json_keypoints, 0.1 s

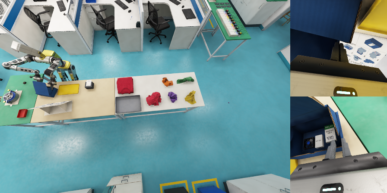R 416 -106 109, 77 -1 -64, -4 -100 -2, 18. L 464 112 97, 93 -1 -38, 0 100 -3, 2. Base. Camera 942 1683 1682, -34 -1 -94, -13 99 4
{"right": {"points": [323.6, -104.2, 185.4, 416.6, -86.9, 109.2, 415.2, -124.9, 108.3]}, "left": {"points": [352.6, 112.7, 142.0, 463.7, 123.1, 96.5, 463.7, 101.0, 97.0]}, "base": [0.0, 0.0, 0.000]}

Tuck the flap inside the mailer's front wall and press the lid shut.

{"right": {"points": [324.3, -104.7, 185.6, 416.9, -87.1, 109.0, 415.5, -125.1, 107.9]}, "left": {"points": [352.6, 112.4, 141.3, 463.9, 122.0, 96.3, 464.0, 101.8, 96.8]}, "base": [0.0, -0.1, 0.000]}
